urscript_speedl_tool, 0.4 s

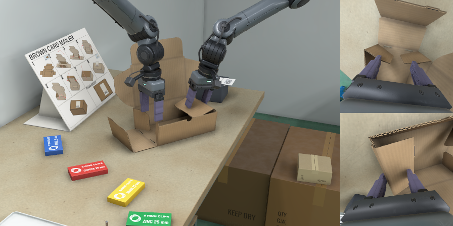R 101 638 1536, -25 96 12, -84 -15 -51, 57. L -55 626 1423, 1 100 1, -53 0 85, 80. Base. Camera 1517, 0 40 92, 100 -1 0

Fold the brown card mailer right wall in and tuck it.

speedl(in_tool([-0.009, -0.010, 0.049, 0.28, -0.47, -0.10]), a=5) # right
rq_move(124) # right
speedl(in_tool([0.000, 0.000, 0.000, 0.00, 0.00, 0.00]), a=5) # left
rq_move(56) # left
set_base([0.000, 0.000, 0.000])
